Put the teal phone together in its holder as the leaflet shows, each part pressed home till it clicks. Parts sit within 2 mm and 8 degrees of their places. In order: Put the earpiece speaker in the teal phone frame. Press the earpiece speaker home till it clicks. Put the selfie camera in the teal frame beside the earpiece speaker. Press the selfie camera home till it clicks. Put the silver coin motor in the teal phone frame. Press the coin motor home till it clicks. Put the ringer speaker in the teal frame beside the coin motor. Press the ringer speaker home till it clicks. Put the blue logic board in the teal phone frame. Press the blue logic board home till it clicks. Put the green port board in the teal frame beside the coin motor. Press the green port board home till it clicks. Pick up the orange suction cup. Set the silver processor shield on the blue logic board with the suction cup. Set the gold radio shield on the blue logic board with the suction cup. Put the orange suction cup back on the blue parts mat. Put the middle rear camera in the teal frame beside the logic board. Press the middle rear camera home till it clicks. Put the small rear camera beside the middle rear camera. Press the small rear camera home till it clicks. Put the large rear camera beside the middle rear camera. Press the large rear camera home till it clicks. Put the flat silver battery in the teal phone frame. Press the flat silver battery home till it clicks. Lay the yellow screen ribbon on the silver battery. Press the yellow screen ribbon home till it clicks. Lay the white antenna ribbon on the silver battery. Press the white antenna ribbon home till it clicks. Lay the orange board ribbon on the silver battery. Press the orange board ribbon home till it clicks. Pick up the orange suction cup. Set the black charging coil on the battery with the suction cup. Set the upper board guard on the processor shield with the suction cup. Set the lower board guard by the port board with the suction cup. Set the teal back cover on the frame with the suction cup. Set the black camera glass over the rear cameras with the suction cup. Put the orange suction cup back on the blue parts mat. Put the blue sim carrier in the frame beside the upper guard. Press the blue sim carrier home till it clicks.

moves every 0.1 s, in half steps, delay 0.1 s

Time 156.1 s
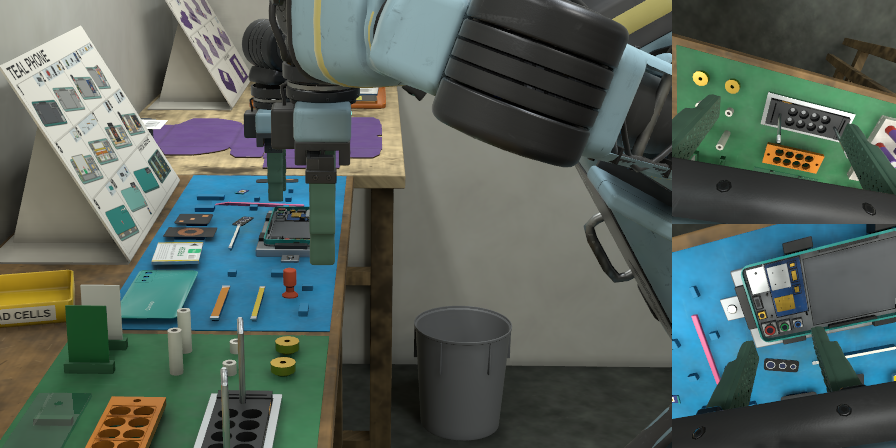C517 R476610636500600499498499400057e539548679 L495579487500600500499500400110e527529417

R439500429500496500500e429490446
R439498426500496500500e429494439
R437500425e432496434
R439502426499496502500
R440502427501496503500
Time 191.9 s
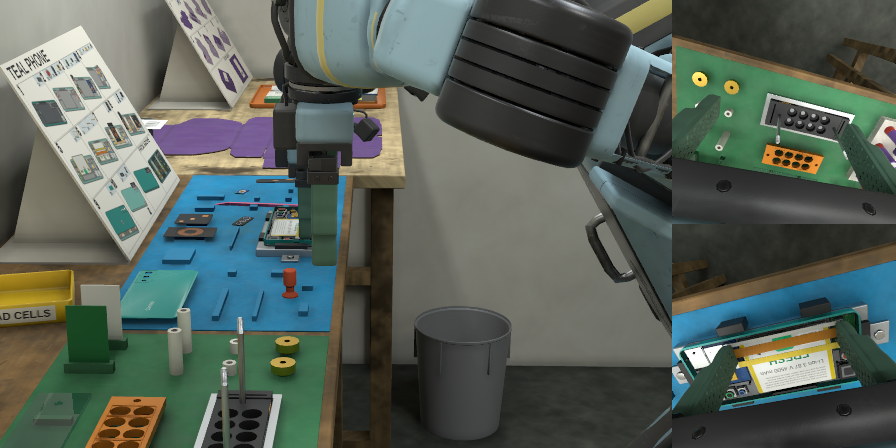C517 R489616619500600499496499400091e537549678 L496579487500600500499500400110e527529417

R500476500500500500516
R503472499
R500474500
R500484500
hold
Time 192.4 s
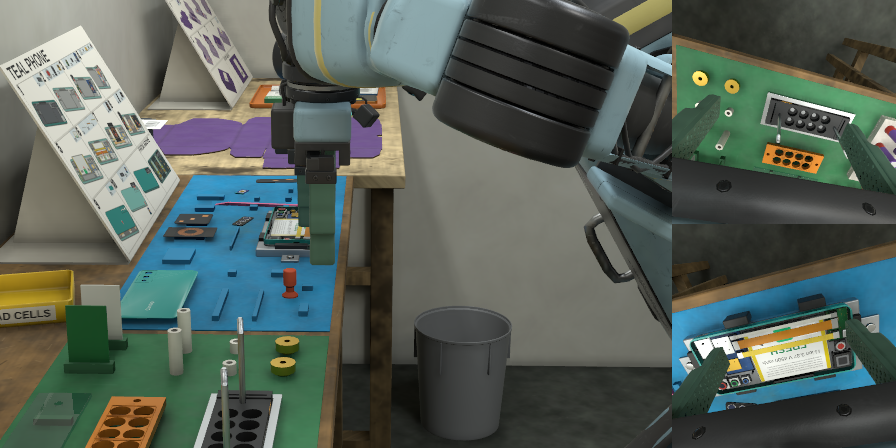C517 R489612619501600499496499400107e537546678 L495579487500600500499500400110e528529417

R500500500
hold
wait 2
R499492497
R499484493500502500500
R498476471499508502500
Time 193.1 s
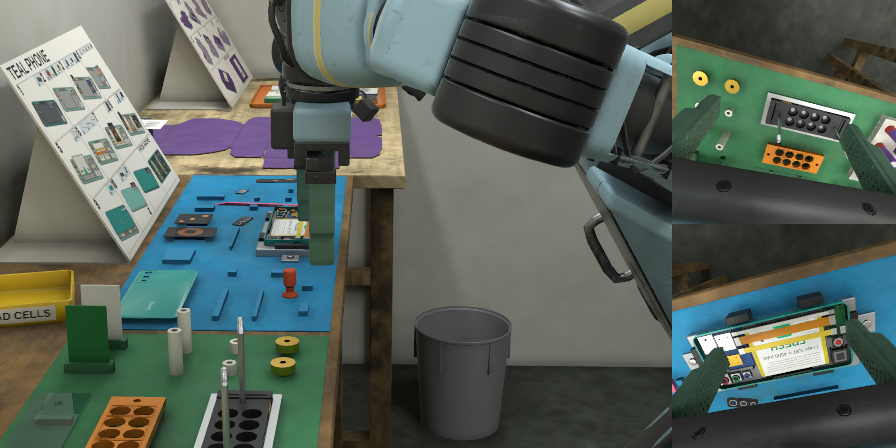C517 R489609619501600499495499400107e537546678 L495579487500600500499500400110e527529417

R494472446500514500500
R491480419502522501500e442480456
R489492402502526501460e430480442
R491500394500528500460e425488430
R491500394498528499460e430492425
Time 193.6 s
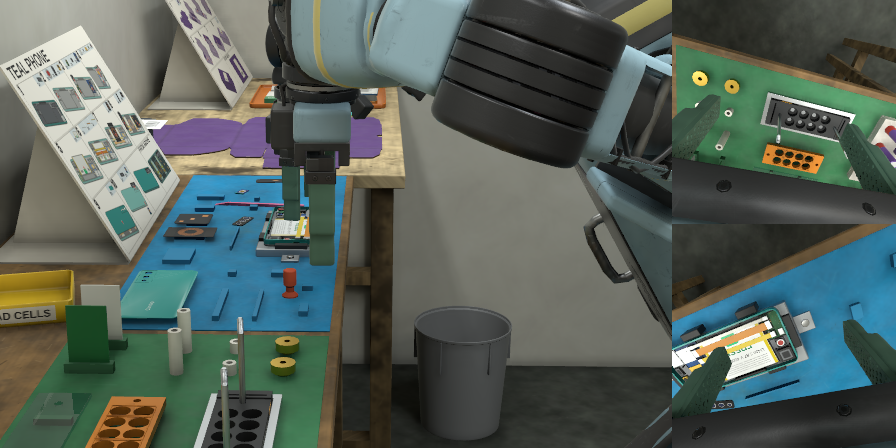C517 R487605600500600500478500403096e526542669 L495579487500600500499500400110e527529417

R491500394498528499460e436490422
R492502397500528500460e441492418
R493506399500526500471e446496416
R492514408499524502500
R494522437499518502500
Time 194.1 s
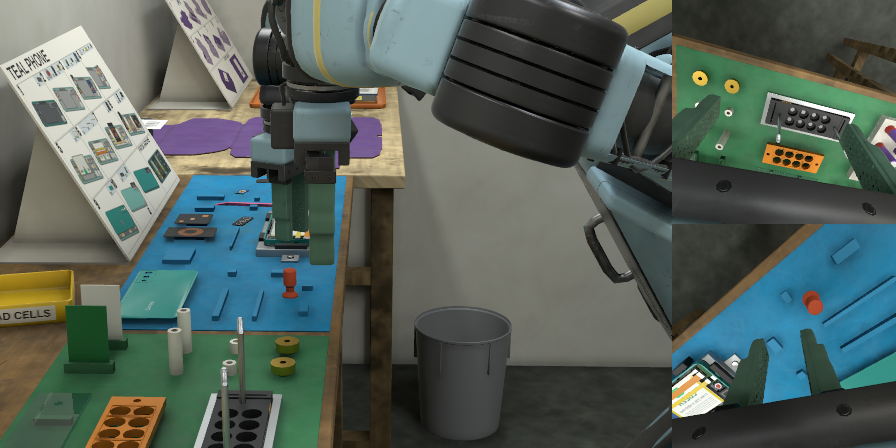C517 R485605574501600500455500411031e508540646 L495579487500600500499500400110e527529417

R496528466500510500500
R499524486
R500514496
hold
hold
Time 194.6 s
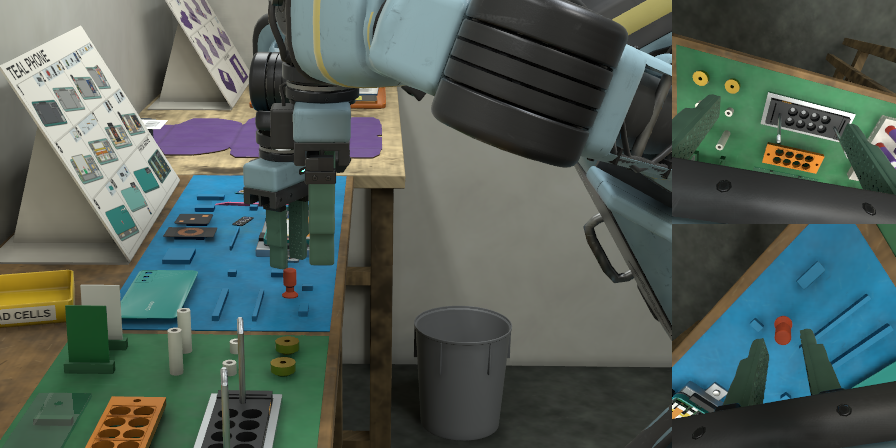C517 R484611565501600500447501415031e503543637 L495579487500600500499500400110e527529417

R499500502
hold
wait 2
R500510500
R501520498499500502500
R501526498
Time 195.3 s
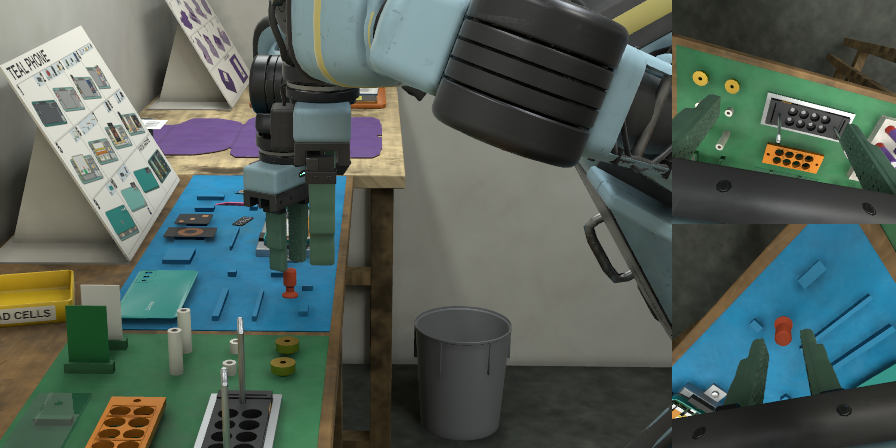C517 R484612565501600500448500415031e503543638 L495579487500600500499500400110e527529417

R503524499
R502518501
R500512500498500499500
R500508500
hold
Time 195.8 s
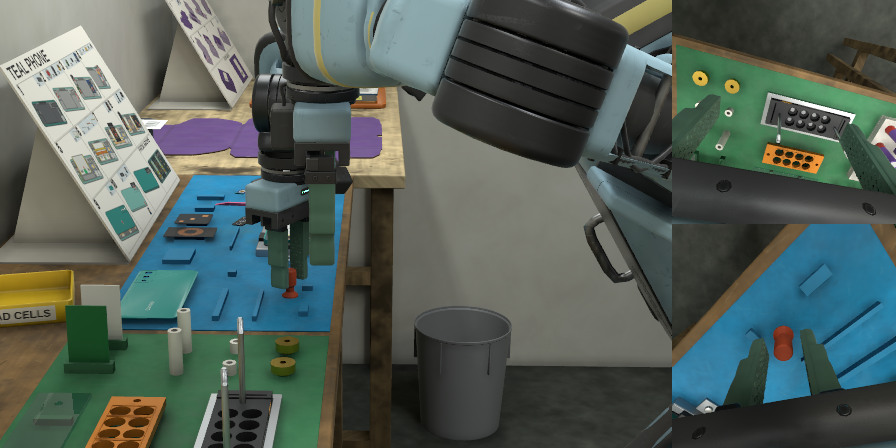C517 R485617565501600499448499415031e503546638 L495579487500600500499500400110e527529417

hold
R500498500500500500470
hold
hold
hold
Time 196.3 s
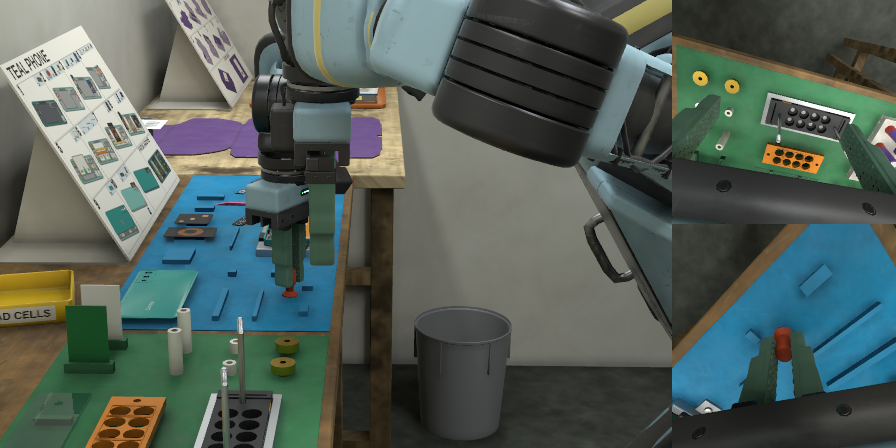C517 R485617565501600499448499415012e503547638 L495579487500600500499500400110e527529417

hold
R500502500
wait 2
R500494500
R499486502
R492474514
R481470529
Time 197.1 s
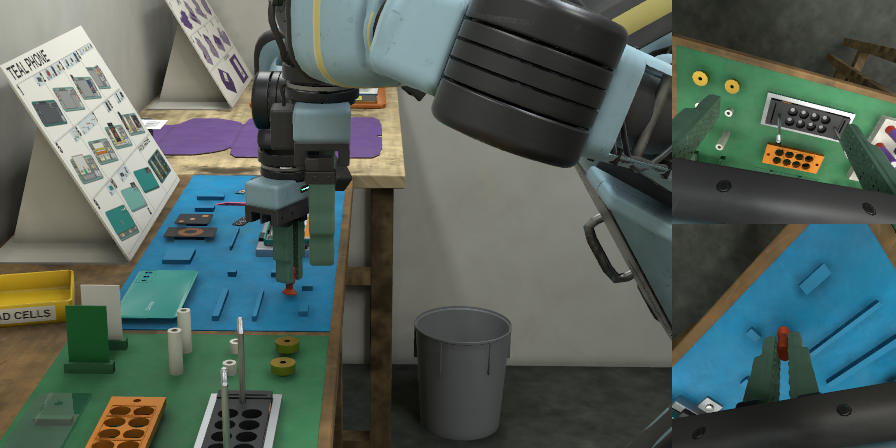C517 R484616565501600499448499415009e503546638 L495579487500600500499500400110e527529417

R466478552e519482536
R454490573e522490542
R448496583
R448500588
R444496586502500501500
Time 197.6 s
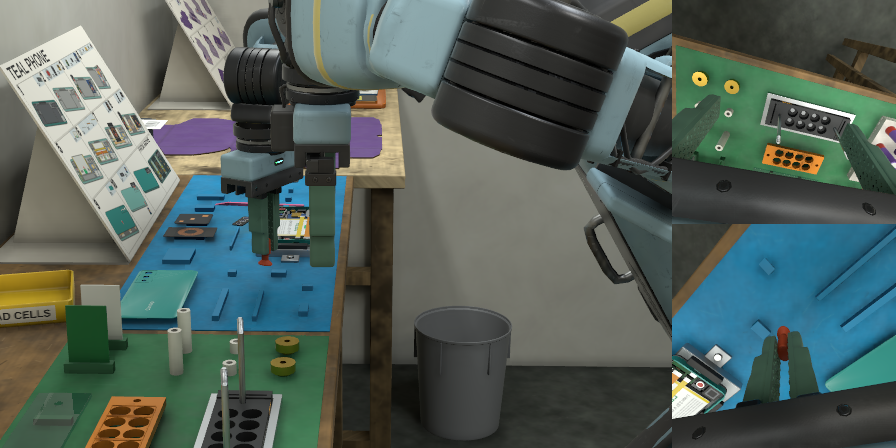C517 R475611580501600499448499415009e509544648 L495579487500600500499500400110e527529417

R447502585
R447502585
R446500587
R444500586e512502516
R445500584e507498508
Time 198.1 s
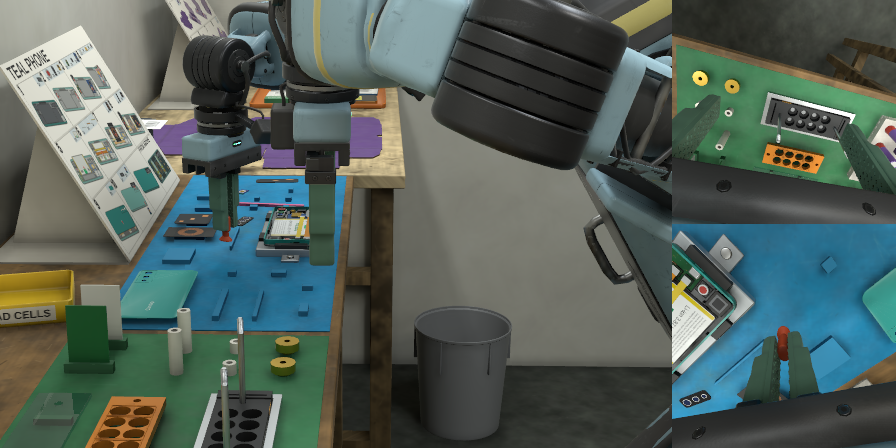C517 R460611603501600499448500415009e514546657 L495579487500600500499500400110e527529417

R450500580
R455502571
R470506549
R483506525
R494506510
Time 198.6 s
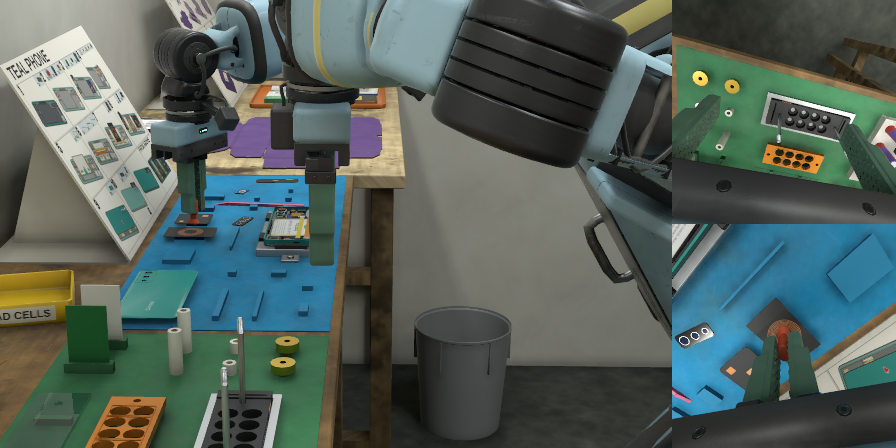C517 R447612623500600499448499415009e515547658 L495579487500600500499500400110e527529417

R499504502
hold
hold
hold
R499506497501500498500
R498512496
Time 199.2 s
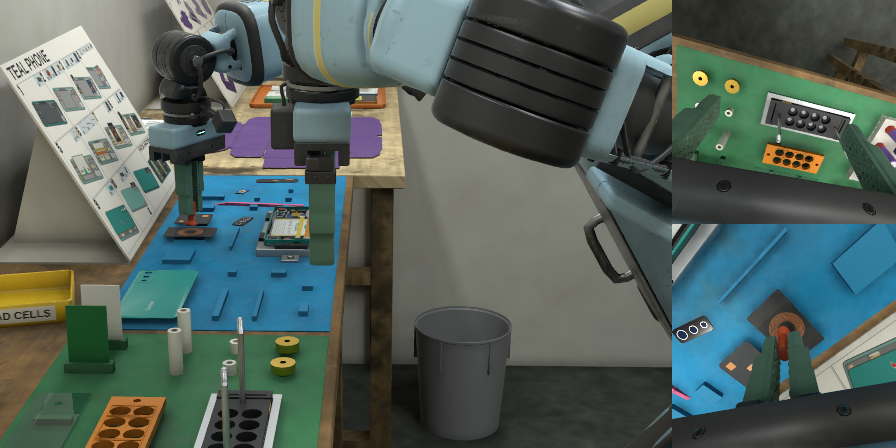C517 R447613624500600500448500415009e515547658 L495579487500600500499500400110e527529417

R498512496
R498510499
R498508499
R500506500
R501508498
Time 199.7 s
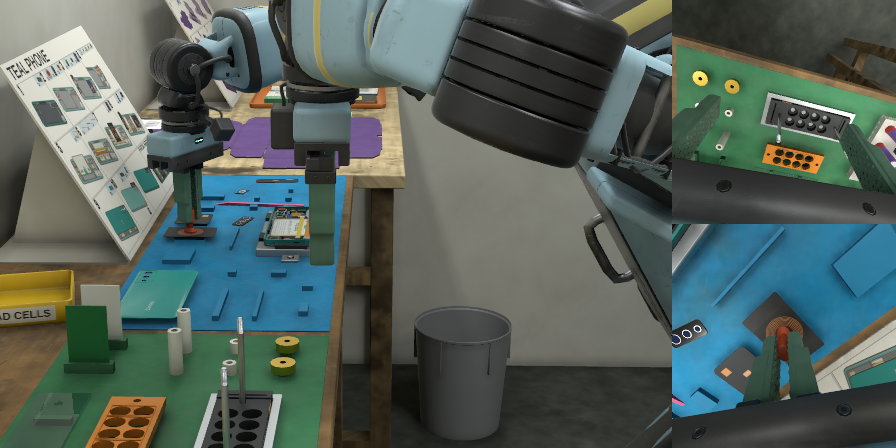C517 R446615624501600500447500415009e514549657 L495579487500600500499500400110e527529417

R501512498
R501514498
R501516498501500498500
hold
hold
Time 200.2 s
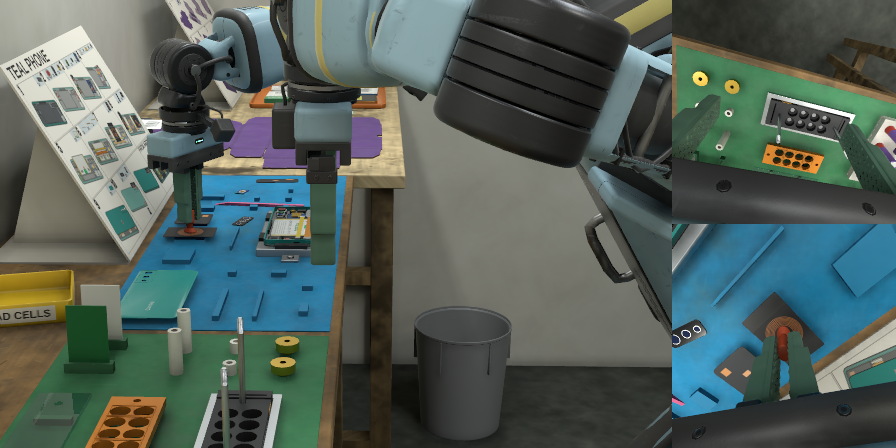C517 R446615623501600501447501415009e514549656 L496579487500600500499500400110e527529417

hold
R503508499
R505500499
R524484498
R546470496
R569472496
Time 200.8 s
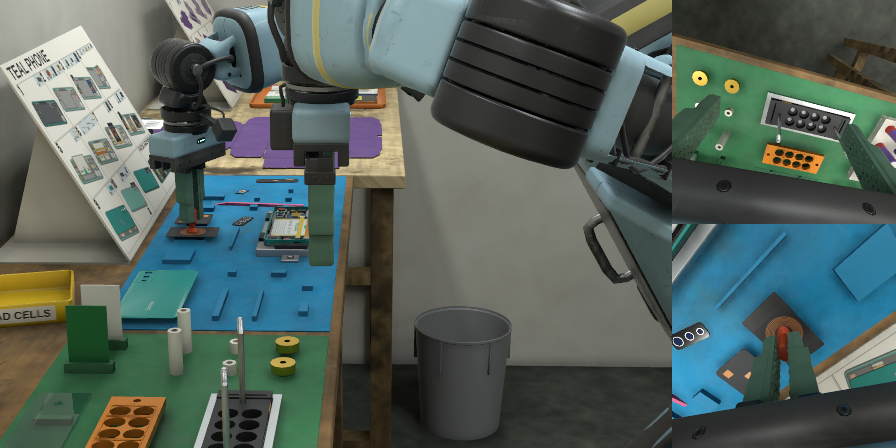C517 R448614623501600501448501415009e515548658 L495579487500600500499500400110e527529417

R588486495
R595496494e554488551
R596500493500500500500
R592500492
R582502494498500499500
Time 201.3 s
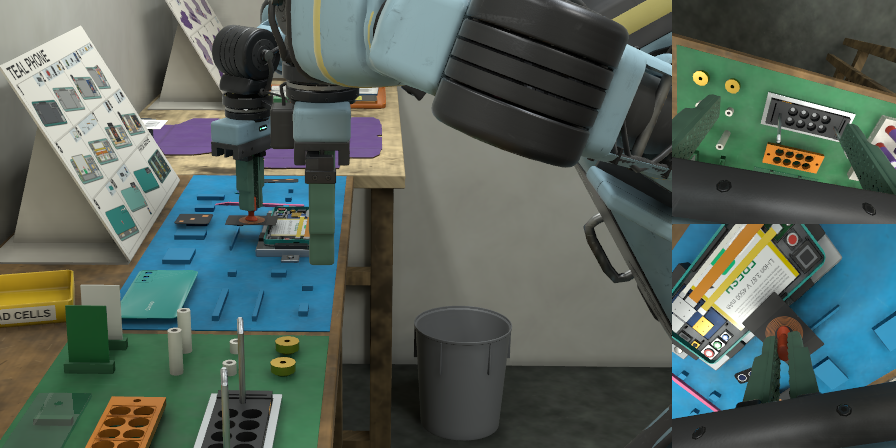C517 R471610621500600501448501415009e528545671 L495579487500600500499500400110e528529417

R553500496
R526500499
R510500499
hold
hold
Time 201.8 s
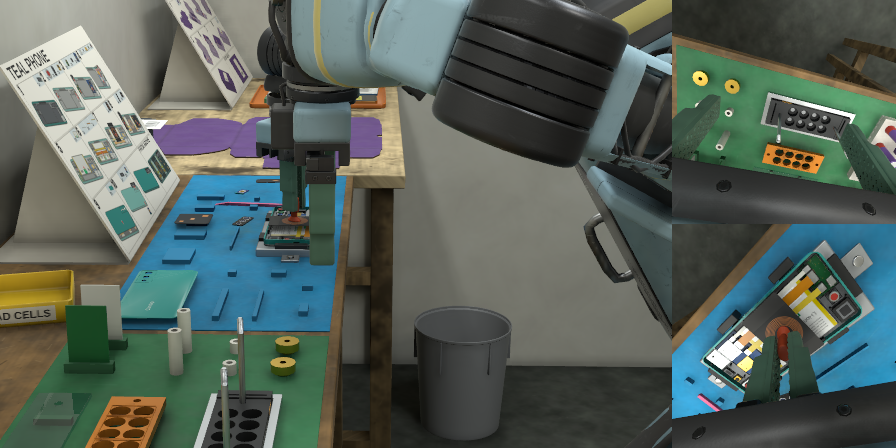C517 R484610620500600500448500415009e535546676 L495579487500600500499500400110e528529417

hold
R498504499
R498506499
R498506499
hold
R500504500
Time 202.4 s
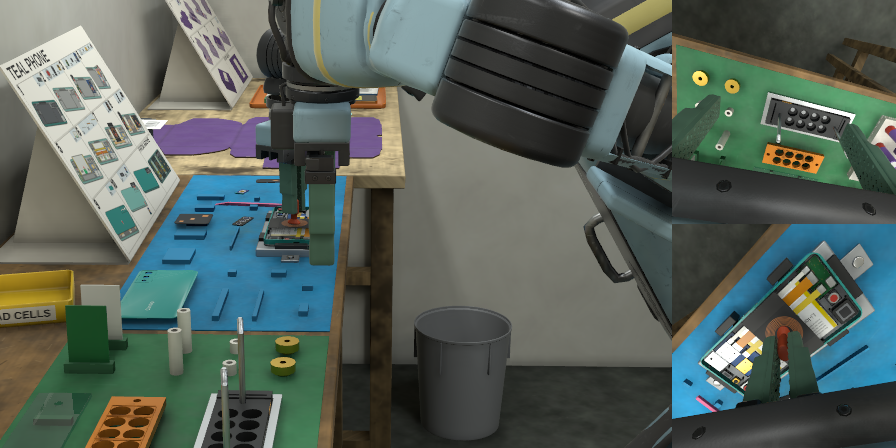C517 R484611620500600500448500415009e535546676 L495579487500600500499500400110e527529417

R499506502
R499510502
R499516502
R499522502
R499528502499500502500
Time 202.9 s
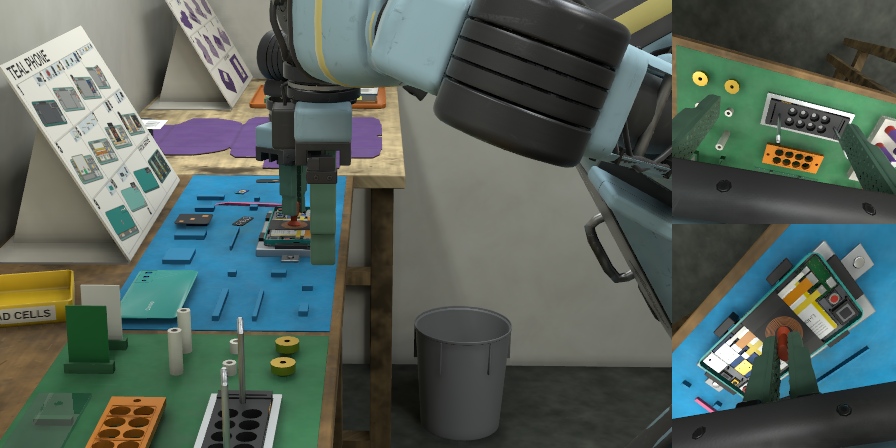C517 R484612620500600500448500415009e535546676 L496579487500600500499500400110e527529417

R501528503489500507500
R501528505479500513500
R502526508473500515500
R502528508471500515500
R502528508472500516500
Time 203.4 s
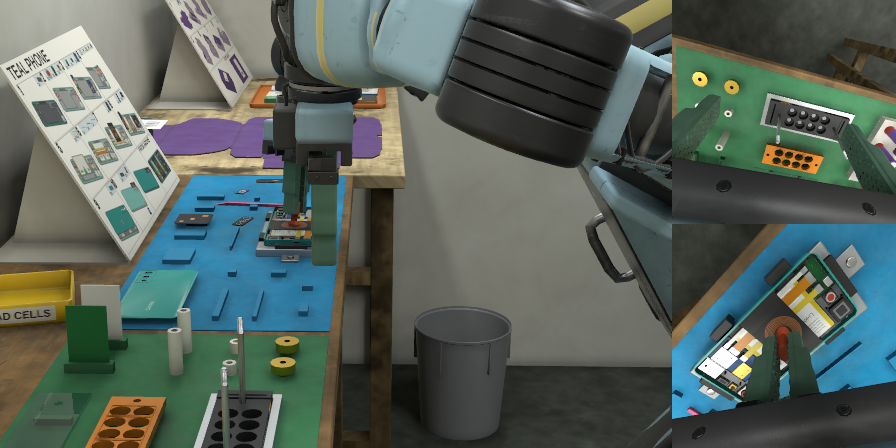C517 R484611620491599487448484416010e543549681 L496579487500600500499500400110e527529417

R502528508476500514500
R501524505484500507500
R501520505
R500506504
R501490503505500496500
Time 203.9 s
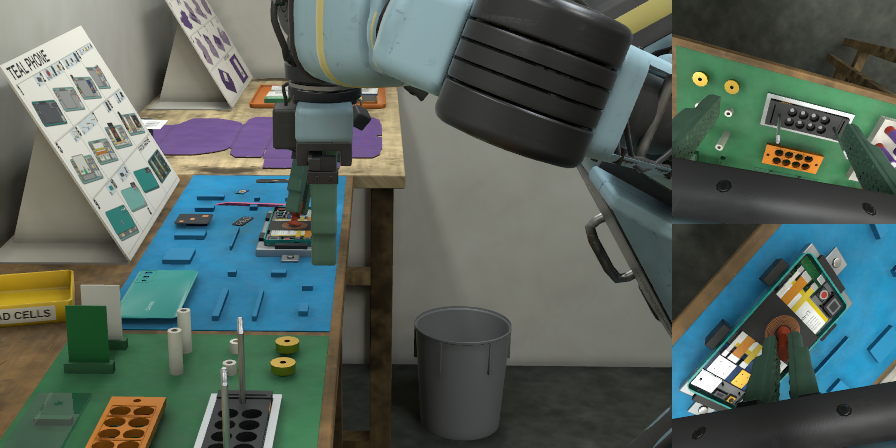C517 R484612621480593468451463421009e554552686 L496579487500600500499500400110e528529417

R500482500514500492500e474482492
R498480496523500488500
R497482494528500484500
R497482494529500482500
R498484496529500482500
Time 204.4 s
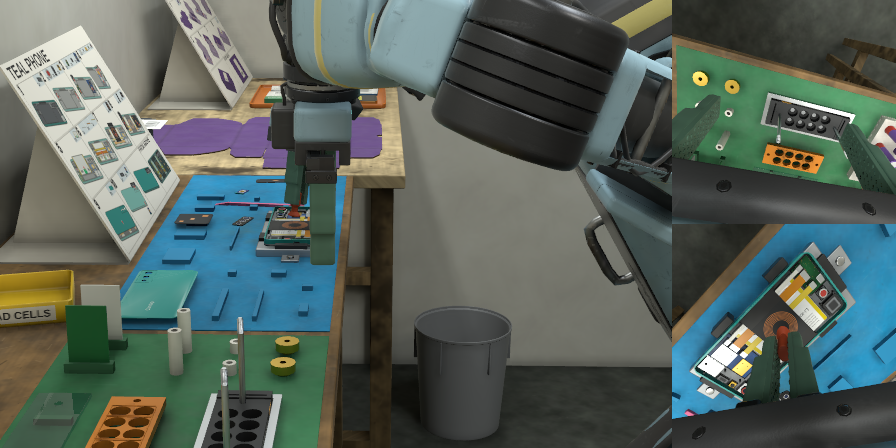C517 R484608621489598483449480417009e546548682 L495579487500600500499500400110e527529417

R498486496525500484500
R499492497515500490500
hold
hold
hold
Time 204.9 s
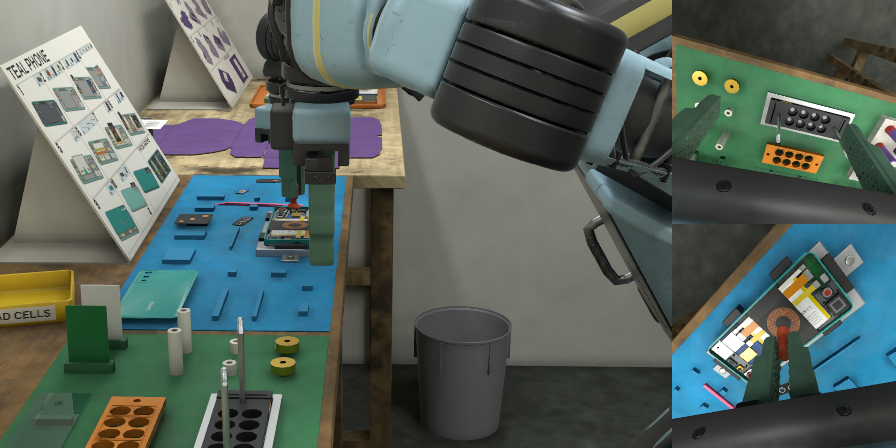C517 R484605620500600500448500415010e535544676 L495579487500600500499500400110e527529417

hold
R492500502
R482502508
R459502520
R436500532
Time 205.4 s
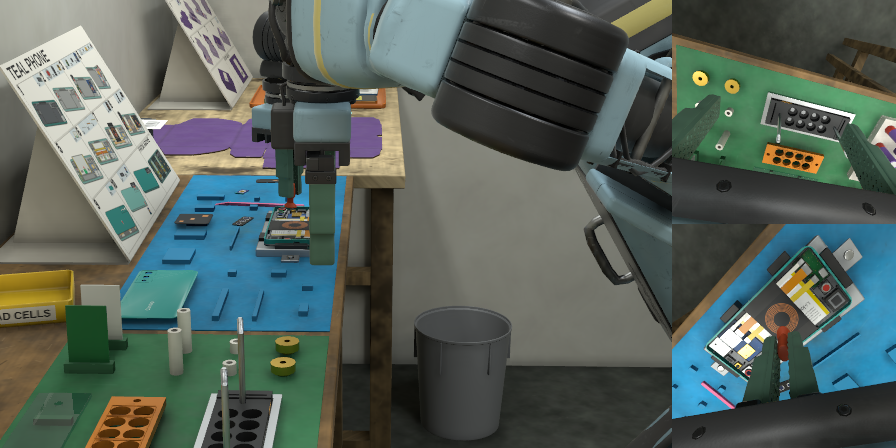C517 R482606621500600500448500415010e535544676 L495579487500600500499500400110e527529417

R422500541500502500500
R418500543e468496475
R415500544e464496470
R415502544e460500466
R422512541500500500500
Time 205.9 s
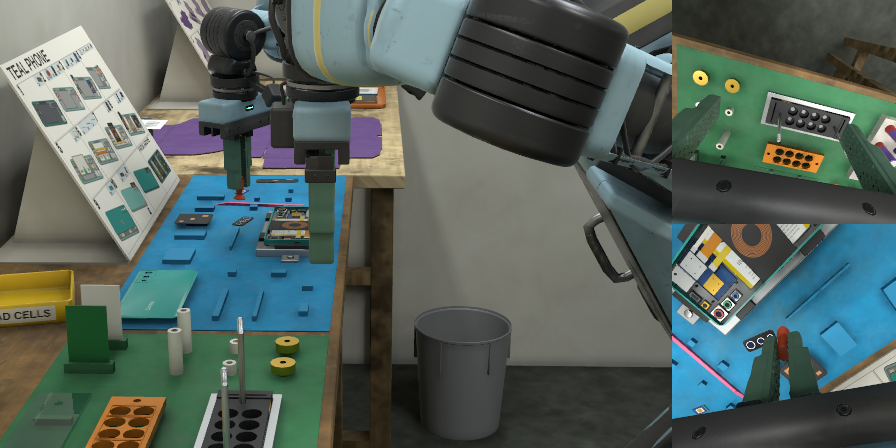C517 R461605632501600500447500415010e527544670 L495579487499600500499500400110e527529417

R431518537
R454526524
R477528512
R491520504
R497512501
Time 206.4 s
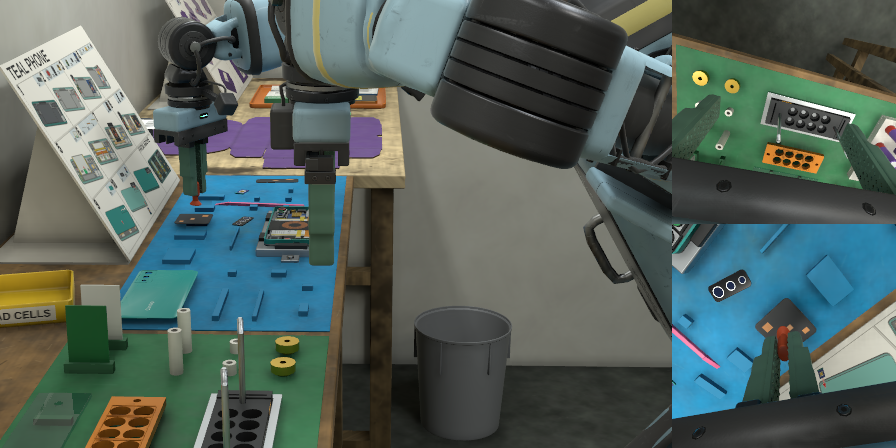C517 R446610639501600499447500415010e518547662 L495579487500600500499500400110e527529417

hold
R500502500
hold
hold
R500506500
R500512500502500501500
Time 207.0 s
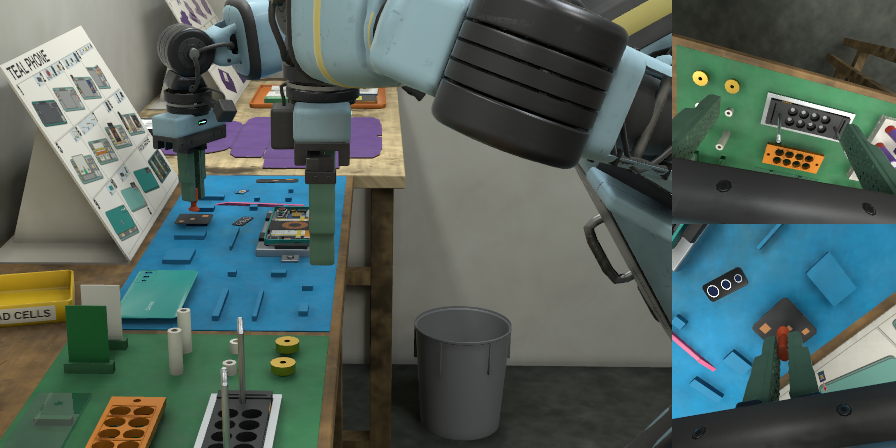C517 R446612640501600500447500415010e518548662 L495579487500600500499500400110e527529417

R500514500
R500512500501502503500
R500508500
R500508500
R500508500
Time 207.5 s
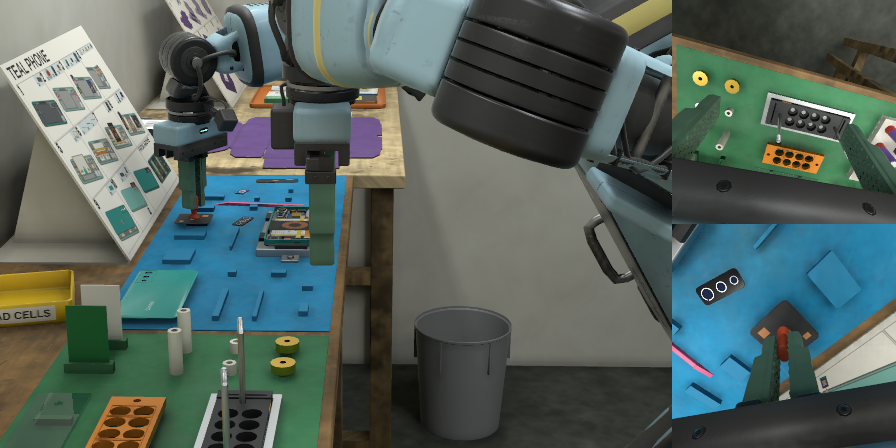C517 R446615640499600500446500416010e518549662 L495579487500600500499500400110e527529417

R500512500
R500514500
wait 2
R501506498
R505498499
R527480497
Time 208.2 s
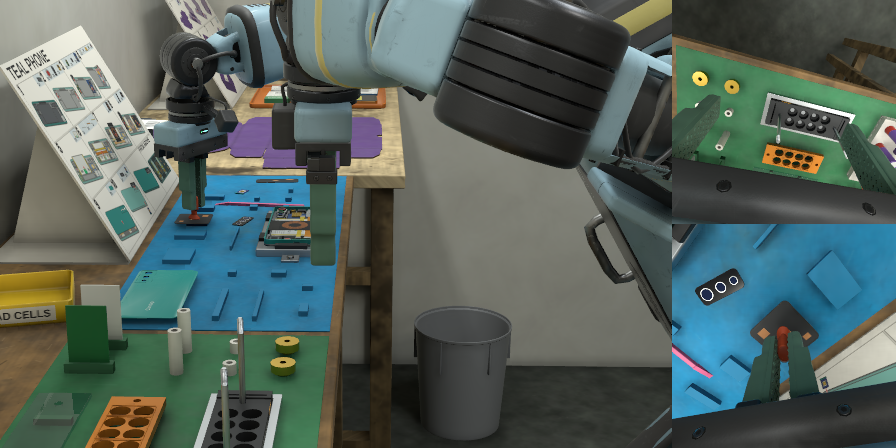C517 R446615640499600501446500416010e518550662 L496579487500600500499500400110e527529417

R552464497
R577470498
R596488497501498498500e564484553
R601498496
R602500494
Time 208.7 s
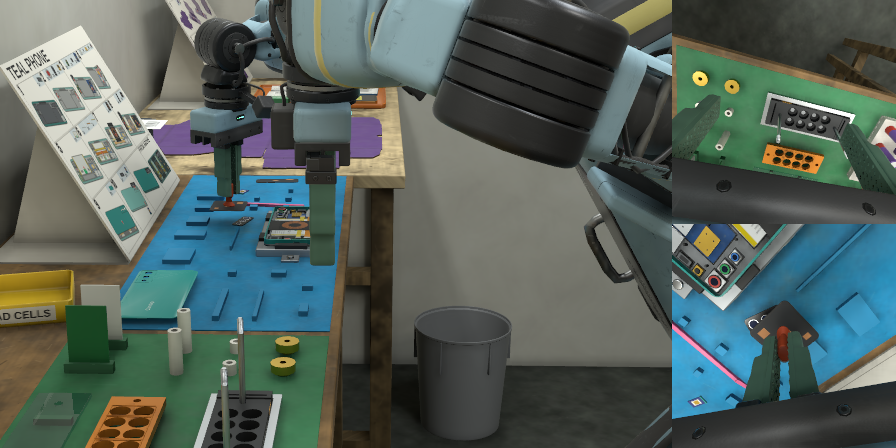C517 R462610639499600501447500415010e530546673 L495579487500600500499500400110e528529417

R600504495
R588500495
R562502496
R536502497
R514504499
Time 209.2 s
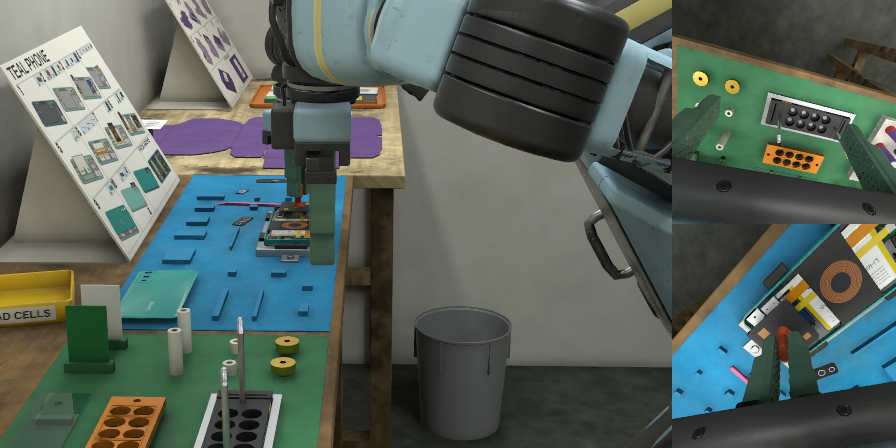C517 R484610637499600501447500415010e547547683 L495579487500600500499500400110e528528417

hold
hold
hold
R500502500
R498504499
R498506499
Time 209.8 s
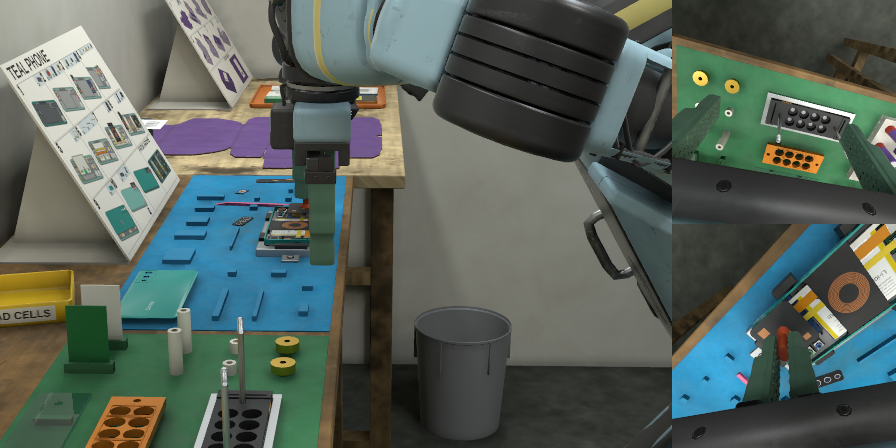C517 R487611637500600501447500415010e548548683 L495579487500600500499500400110e528528417

R498504499
R500504500
R500504500
R500510500
R500516500
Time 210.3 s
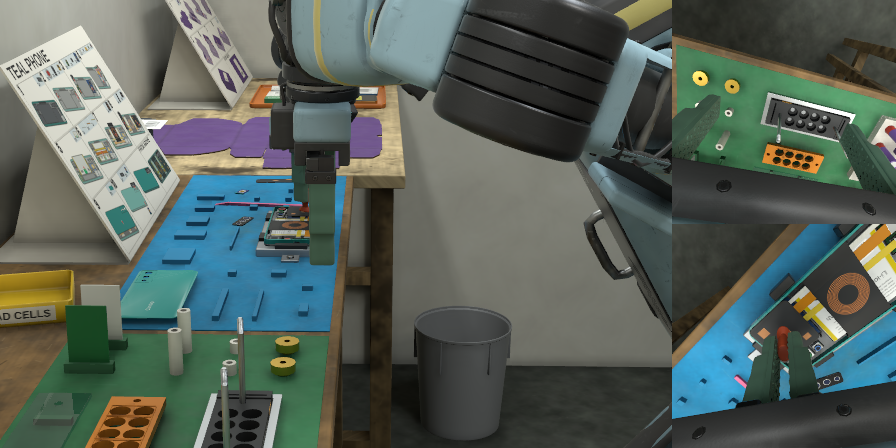C517 R487612637499600501447500415010e547548683 L495579487500600500499500400110e528528417

R500522500
R501528503497500501500
R501526503487500506500
R501526505477500512500
R503526506472500516500
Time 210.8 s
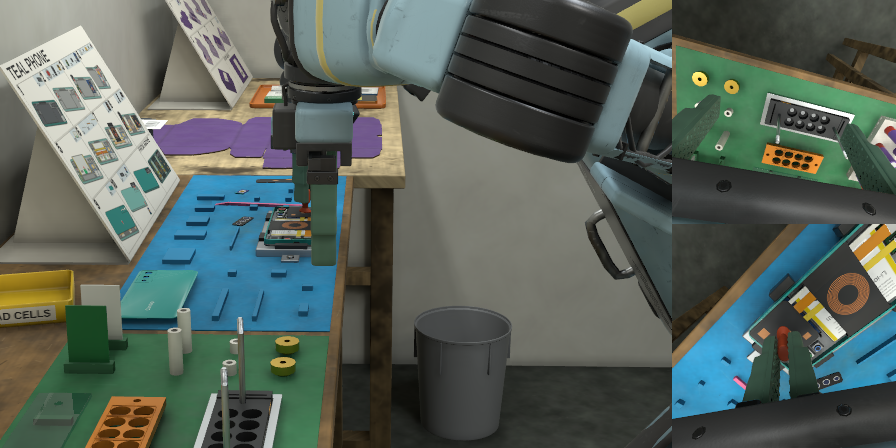C517 R487612637497600498447496415010e549549684 L496579487500600500499500400110e528528417

R503526506471500515500
R503528506471500515500
R502524508473500515500
R503522506486500508500
R501520505
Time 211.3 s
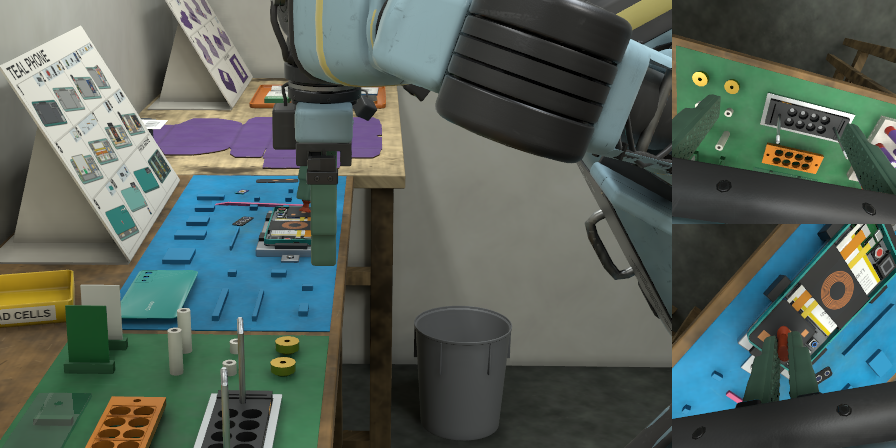C517 R488612638481594471450465421009e566552689 L496579487500600500499500400110e528528417

R501504503502500497500
R501488503503500495500
R500482500512500491500
R498480496521500487500
R497482494528500484500
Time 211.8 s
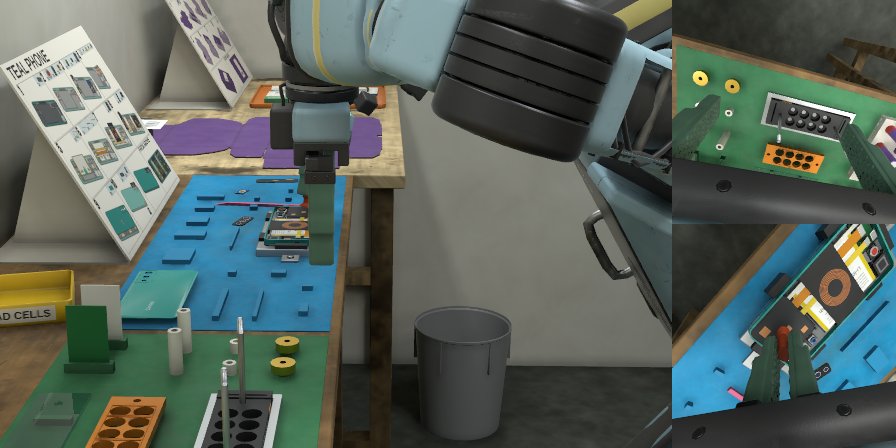C517 R488610638483595473449468420010e565551689 L495579487500600500499500400110e527528417

R497484494529500482500
R496486495528500484500e439478481
R498486496527500485500
R499490497517500491500
hold
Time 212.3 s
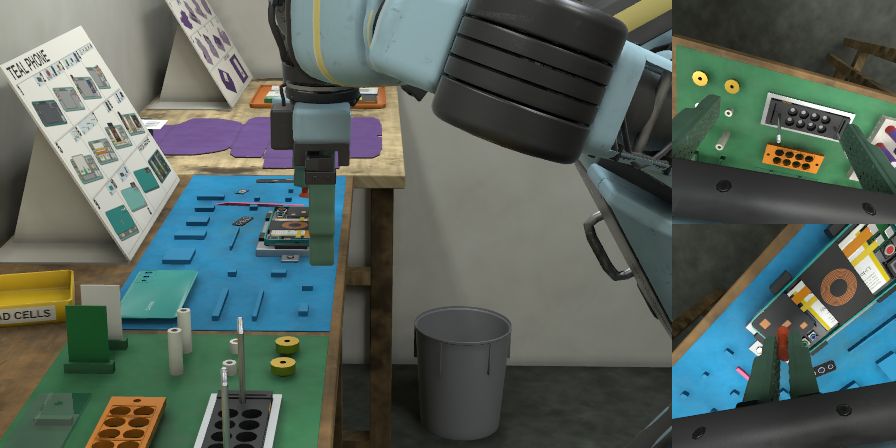C517 R487606637498600498447497415010e550547684 L495579487500600500499500400110e527528417

R500500500
hold
R499500502
R498500508500504500500
R495500520500510500500
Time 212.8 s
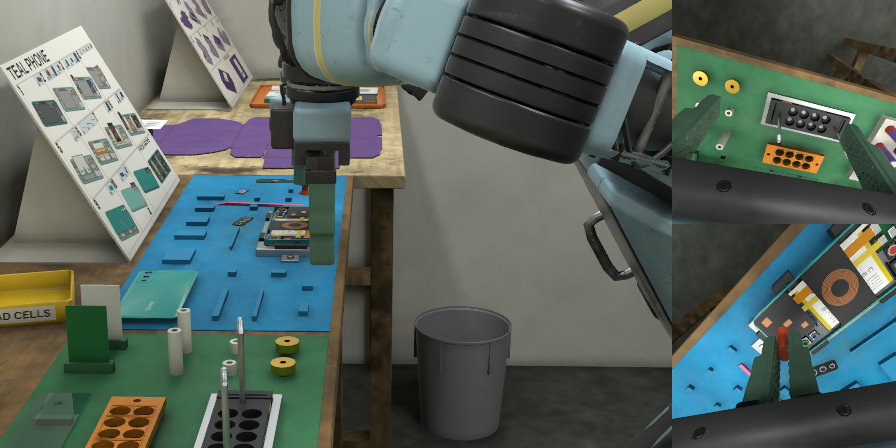C517 R487605637499600500447500415010e548546683 L495579487500600500499500400110e528528417

R490500545500520500500
R484500572501530498500
R482502589501538498500
R481502595500542500500
R480500597500542500500
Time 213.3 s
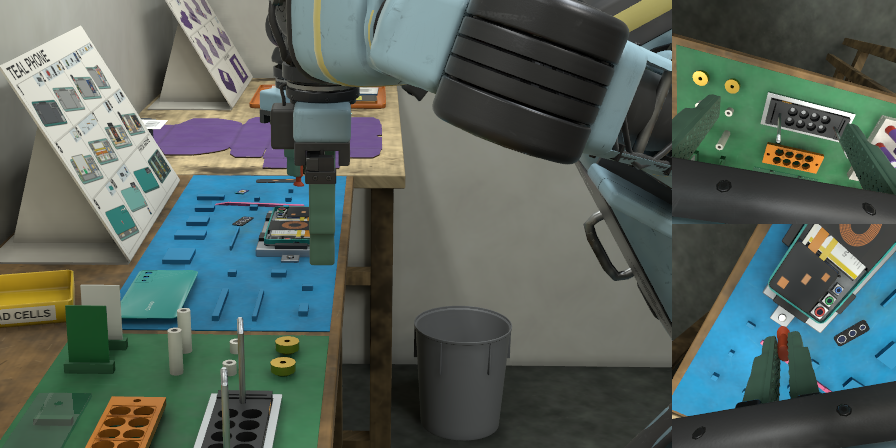C517 R484605651500600501429500429010e552548685 L495579487500600500499500400110e528528417

R480500597500542500500
R480500597500542500500e502496501
R480500597500542500500e497494498
R479500594502542501500
R479506594503542499500
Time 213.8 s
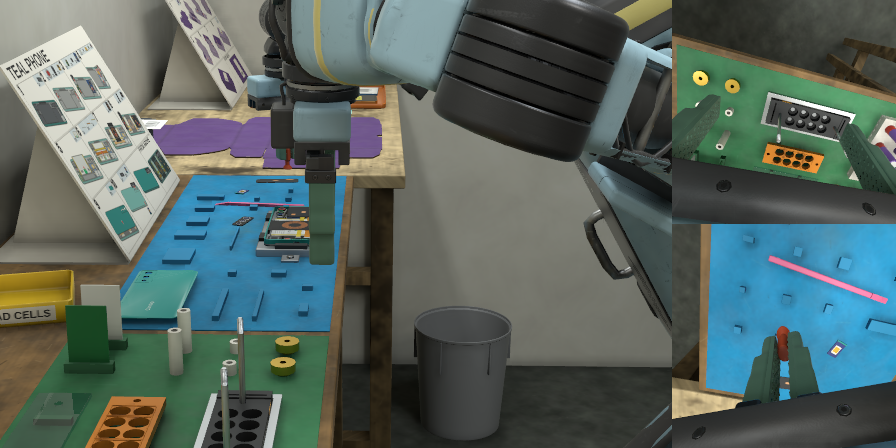C517 R478605678500600499407500463010e554548686 L495579487500600500499500400110e528528417

R480514588500540500500
R483524578500536500500
R488530553502524501500
R492534526502512501500
R495526509
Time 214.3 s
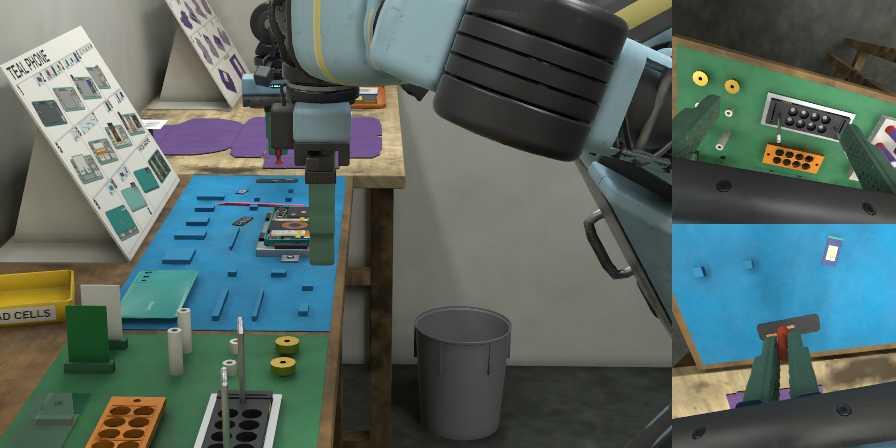C517 R473610700501600499400501496010e547549683 L495579487500600500499500400110e528528417

R499514502
hold
R500502500
hold
hold
R499506497503500499500
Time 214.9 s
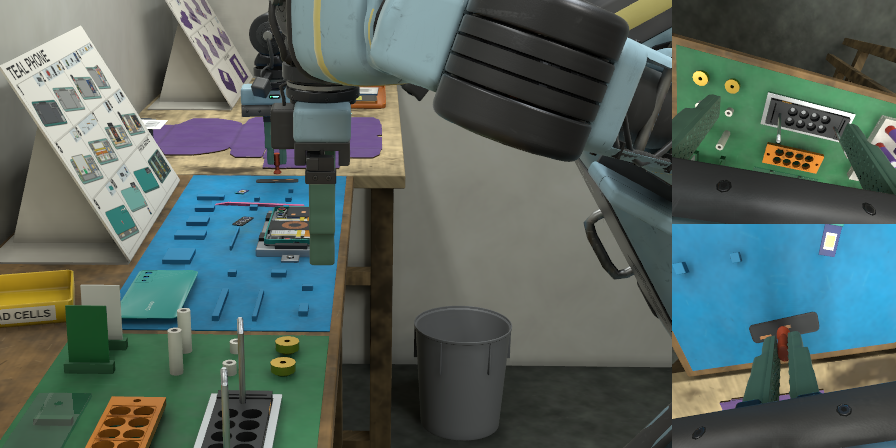C517 R473614701501600499400501497010e546551683 L495579487500600500499500400110e528528417

R499512497
R499512497503500499500
R498510496
R498508496
R500506500
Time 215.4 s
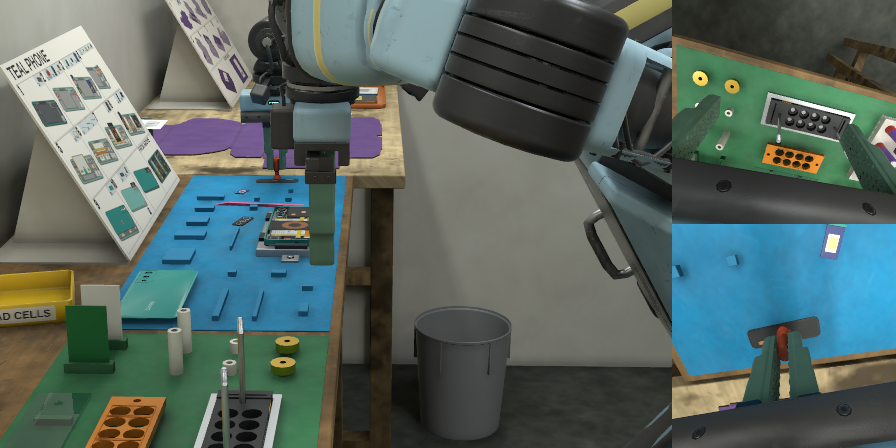C517 R473616700501600501400501497010e546551683 L495579487500600500499500400110e528528417

R500508500
R500510500501500498500
R500510500
R500512500
hold
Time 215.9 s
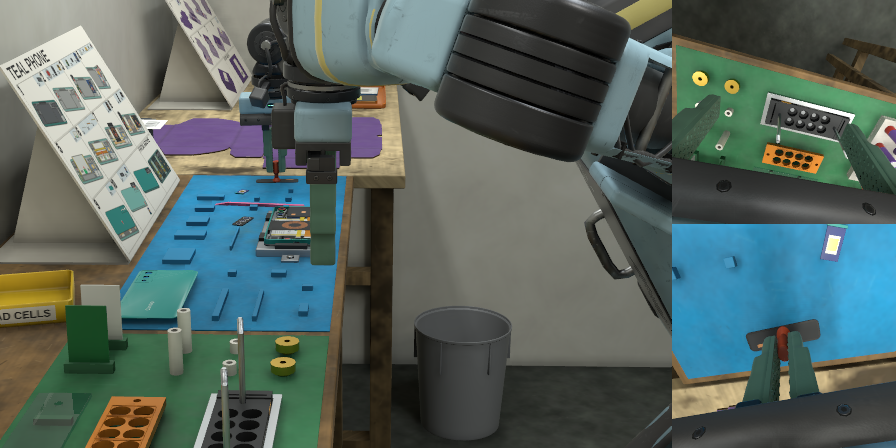C517 R472617700501600502400502497010e545552682 L496579487500600500499500400110e528528417

hold
R500504500
R501494498
R503474483
R505456464
R508462438500502500500e518482508
R511480416e521486507
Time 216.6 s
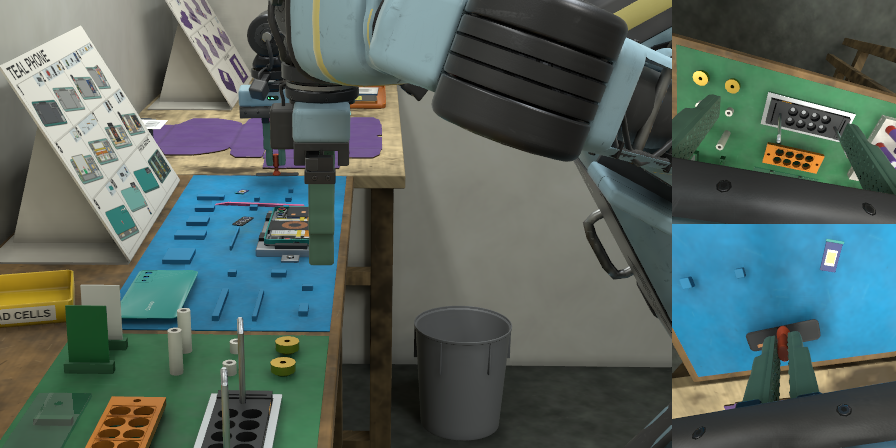C517 R473613698502600502400502497010e547550683 L495579487500600500499500400110e528528417

R512494403e513494505
R512498399498502499500e508498502
R512500399e498500499
R510500398e489496496
R510502398500502500500
